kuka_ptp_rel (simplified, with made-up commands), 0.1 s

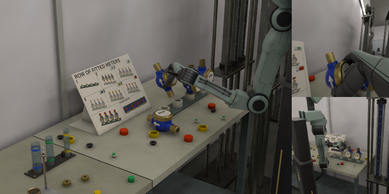R joints -57 5 113 -69 -85 94, 536 288 152, 71 12 -70, 58 -66 48, 75, tips 18 10 149, 27 105 150, 4 103 150, -16 97 145. Torso joints 650. Base. Camera -1325 1572 941, 79 -49 -37, -53 -85 0

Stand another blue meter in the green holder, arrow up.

PTP_REL {A1 -3.28, A2 -0.71, A3 -1.29, A4 -4.02, A5 -1.06, A6 5.90}
GRIP(60.0)
